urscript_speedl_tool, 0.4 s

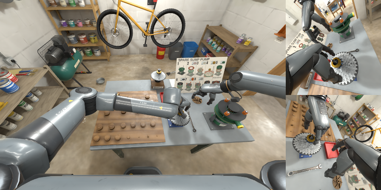R 357 499 377, 1 100 0, -80 1 61, 50, tips 16 1 124, 28 91 125, 6 44 75, -13 40 66. L 223 541 319, 0 100 0, -86 0 -51, 50, tips 17 -1 123, 28 -92 125, 6 -44 75, -13 -41 67. Base. Head 0 50. Camera 707, 0 77 64, 100 0 0

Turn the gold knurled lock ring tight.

speedl(in_tool([0.000, 0.000, 0.000, 0.00, 0.00, 0.00]), a=5) # right
rq_move(123) # right
set_thumb([0.000, 0.000, 0.000]) # right
set_index([0.000, 0.000, 0.000]) # right
set_middle([0.000, 0.000, 0.000]) # right
set_ring([0.000, 0.000, 0.000]) # right
speedl(in_tool([-0.002, 0.014, 0.008, 0.00, 0.01, -0.49]), a=5) # left
rq_move(123) # left
set_thumb([0.000, 0.000, 0.000]) # left
set_index([0.000, 0.000, 0.000]) # left
set_middle([0.000, 0.000, 0.000]) # left
set_ring([0.000, 0.000, 0.000]) # left
set_base([0.000, 0.000, 0.000])
set_head([0.00, 0.00])
